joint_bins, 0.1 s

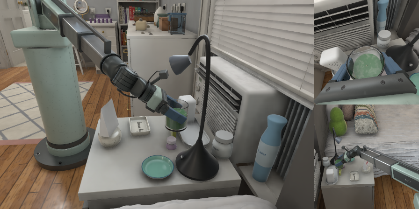R joints 58 75 170 176 57 -52 99, 660 -709 108, 82 -7 -57, -8 -100 0, 82. Camera 507 -1320 444, 11 89 -44, 99 -11 1

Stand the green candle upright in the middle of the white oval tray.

126 128 132 132 129 124 125 195
